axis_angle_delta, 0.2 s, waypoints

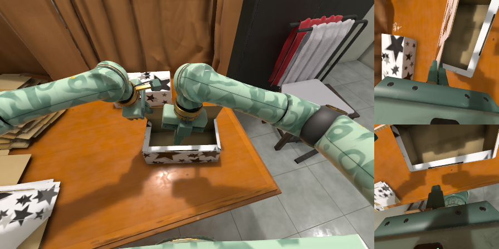R 401 12 211, -8 22 -97, -1 -97 -22, 0. L 530 109 211, 38 -25 -89, -92 2 -40, 1. Base. Head -3 53. Camera 131 -4 644, 60 -3 -80, -5 -100 0

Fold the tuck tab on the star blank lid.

right position: 0.0 0.0 0.0
left position: -1.9 0.0 -1.0; rotation: 0.01 -1.00 -0.06 8.5; gripper: 0.0
base: 0.0 0.0 0.0
